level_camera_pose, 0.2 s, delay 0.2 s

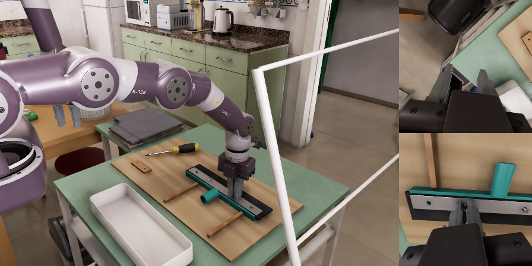R 98 575 770, -1 100 0, -82 0 57, 10. L -430 431 960, 0 100 0, 98 0 -21, 46. Base. Camera 616, 0 44 90, 100 1 0
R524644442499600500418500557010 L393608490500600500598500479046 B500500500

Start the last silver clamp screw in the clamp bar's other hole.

R524644442499600500418500557050 L398610492500600501595500470058
